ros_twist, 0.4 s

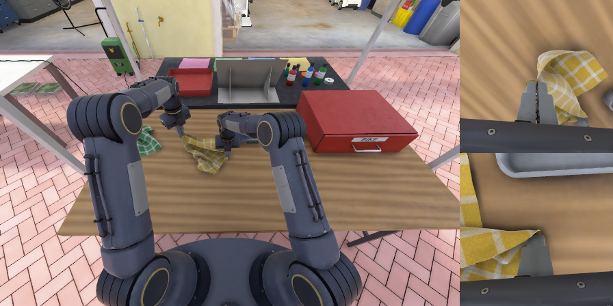R 578 12 14, 1 1 -100, 5 -100 -1, 0. L 589 219 152, 0 0 -100, 71 -70 0, 2. Base. Head 0 52. Camera 49 1 693, 62 0 -78, 0 -100 0

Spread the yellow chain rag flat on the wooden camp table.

right_twist: {linear: {x: 0.000, y: 0.001, z: 0.029}, angular: {x: -0.02, y: 0.02, z: 0.00}}
right_gripper: {position: 0.015}
left_twist: {linear: {x: 0.000, y: 0.000, z: 0.000}, angular: {x: 0.00, y: 0.00, z: 0.00}}
left_gripper: {position: 0.000}
cmd_vel: {linear: {x: 0.000, y: 0.000}, angular: {z: 0.000}}
head: {pan: 0.00, tilt: 0.00}
